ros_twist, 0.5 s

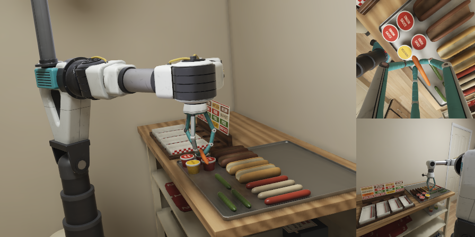R 314 -342 91, 1 0 -100, -6 -100 0, 13, tips 0 -11 199, 15 9 200, -9 3 198. Base. Camera -560 -1188 504, 66 71 -23, 71 -69 -10

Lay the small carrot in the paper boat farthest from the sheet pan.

twist: {linear: {x: 0.135, y: 0.190, z: 0.003}, angular: {x: 0.01, y: -0.09, z: -0.66}}
gripper: {position: 0.000}
thumb: {thumb_x: 0.000, thumb_y: 0.000, thumb_z: 0.000}
index: {index_x: 0.000, index_y: 0.000, index_z: 0.000}
middle: {middle_x: 0.000, middle_y: 0.000, middle_z: 0.000}
cmd_vel: {linear: {x: 0.000, y: 0.000}, angular: {z: 0.000}}
